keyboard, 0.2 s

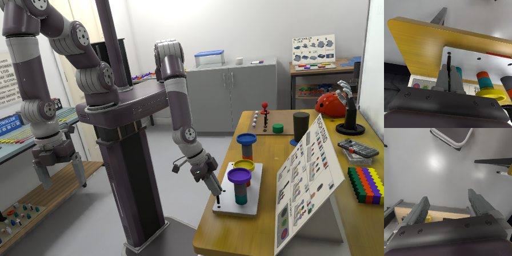R -429 383 659, 0 100 -1, 100 0 1, 94. L 13 538 751, 37 92 -12, 31 0 95, 9. Base. Camera 1364, -5 37 93, 99 13 0

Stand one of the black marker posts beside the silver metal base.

L> w1 x8
